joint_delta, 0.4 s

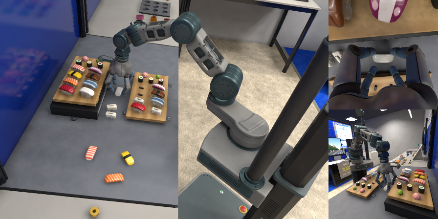R joints 8 -28 44 80 0 53 120, 672 146 836, 5 2 -100, -16 -99 -3, 60, tips 0 -40 158, 39 0 158, 0 39 157, -39 0 158. Torso joints 550. Base. Camera -125 830 1660, 44 -60 -67, -72 -68 13

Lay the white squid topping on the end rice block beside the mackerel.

R500500515507500476500500t500500500i501500500m500500500r500500500 B500500500
